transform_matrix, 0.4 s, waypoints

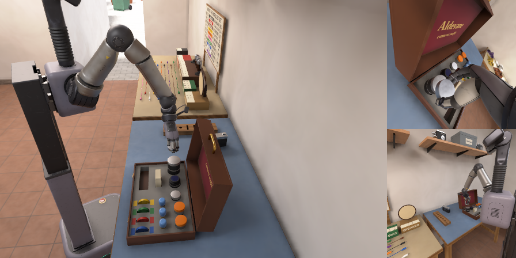R 347 -394 152, 2 11 -99, -31 -94 -11, 41, tips 13 7 105, 20 60 105, 5 61 105, -9 36 46. Base. Camera -44 -1129 803, 46 69 -56, 85 -53 4
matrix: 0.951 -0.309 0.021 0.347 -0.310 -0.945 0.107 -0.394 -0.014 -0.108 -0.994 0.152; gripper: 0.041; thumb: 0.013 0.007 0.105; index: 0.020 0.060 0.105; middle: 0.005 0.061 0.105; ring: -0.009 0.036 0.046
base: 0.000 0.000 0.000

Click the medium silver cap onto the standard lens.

matrix: 0.982 -0.186 0.029 0.305 -0.188 -0.971 0.151 -0.479 0.000 -0.153 -0.988 0.122; gripper: 0.026; thumb: 0.014 0.025 0.103; index: 0.019 0.049 0.102; middle: 0.005 0.054 0.103
